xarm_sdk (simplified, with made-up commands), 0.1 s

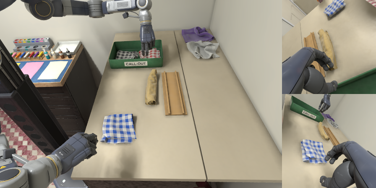R 377 -359 123, 11 34 -93, 52 78 35, 38, tips 15 20 124, 24 73 126, 7 73 125, -10 40 66, -21 39 60. L 556 237 133, -2 13 -99, -10 99 13, 32, tips 15 -23 124, 24 -71 125, 6 -71 125, -10 -41 65, -22 -39 60. Base. Camera 602 -631 641, -8 71 -70, 100 4 -7
right.set_servo_cartesian([377.3, -359.0, 122.9, 159.6, -5.1, 148.0])
right.set_gripper_position(335)
right.move_thumb(14.7, 20.5, 124.3)
right.move_index(23.9, 73.4, 125.7)
right.move_middle(6.5, 73.3, 125.2)
right.move_ring(-10.3, 40.1, 65.9)
right.move_little(-21.2, 38.9, 59.5)
left.set_servo_cartesian([556.0, 237.3, 133.0, 172.5, -0.3, -174.3])
left.set_gripper_position(285)
left.move_thumb(14.9, -23.3, 124.2)
left.move_index(24.0, -70.5, 125.2)
left.move_middle(6.2, -70.5, 125.2)
left.move_ring(-9.9, -40.5, 65.5)
left.move_little(-21.5, -38.8, 59.7)
base.move(0.0, 0.0, 0.0)

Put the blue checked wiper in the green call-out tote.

right.set_servo_cartesian([377.4, -358.9, 122.7, 159.5, -5.1, 147.9])
right.set_gripper_position(337)
right.move_thumb(14.9, 20.3, 124.3)
right.move_middle(6.5, 73.8, 125.2)
right.move_ring(-10.3, 40.2, 65.9)
right.move_little(-20.9, 38.8, 59.6)
left.set_servo_cartesian([544.9, 201.7, 132.4, 173.4, -0.3, -174.7])
left.move_thumb(15.0, -23.1, 124.2)
left.move_index(24.0, -70.6, 125.2)
left.move_middle(6.2, -70.6, 125.1)
left.move_ring(-9.9, -40.6, 65.6)
left.move_little(-20.9, -38.9, 59.1)
